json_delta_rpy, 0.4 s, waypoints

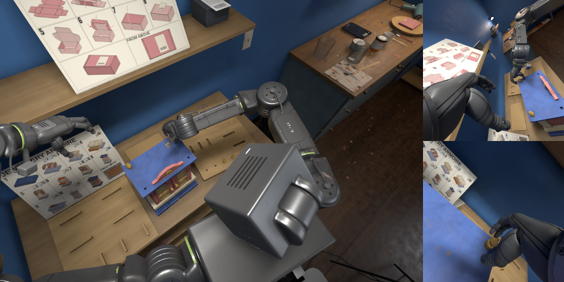R 530 48 329, 2 1 -100, 97 24 3, 42, tips 12 11 104, 20 66 105, 5 66 105, -8 35 51, -19 33 47. L 452 300 590, 10 -15 -98, -55 82 -18, 66, tips 13 0 105, 20 -78 106, 5 -79 105, -8 -33 55, -18 -33 50. Base. Camera 46 138 1069, 46 -27 -85, -46 -89 4

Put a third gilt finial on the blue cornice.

{"right": {"position": {"x": -4.5, "y": -14.7, "z": 19.7}, "rotation": {"roll": 0.0, "pitch": 0.0, "yaw": -0.2}, "grip": 0.51, "thumb": {"thumb_x": 0.6, "thumb_y": 1.5, "thumb_z": 0.0}, "index": {"index_x": 0.0, "index_y": 0.2, "index_z": 0.0}, "middle": {"middle_x": 0.0, "middle_y": 0.2, "middle_z": 0.0}, "ring": {"ring_x": 0.1, "ring_y": -0.3, "ring_z": 3.3}, "little": {"little_x": 1.0, "little_y": -0.2, "little_z": 1.0}}, "left": {"position": {"x": 0.0, "y": 0.1, "z": -0.1}, "thumb": {"thumb_x": 0.1, "thumb_y": -0.2, "thumb_z": 0.4}, "index": {"index_x": 0.0, "index_y": -0.2, "index_z": 0.0}, "middle": {"middle_x": 0.0, "middle_y": -0.2, "middle_z": 0.0}, "ring": {"ring_x": -0.1, "ring_y": -0.1, "ring_z": -0.1}, "little": {"little_x": 0.3, "little_y": 0.0, "little_z": 0.1}}, "base": {"forward": 0.0, "left": 0.2, "turn_left": 0.0}}
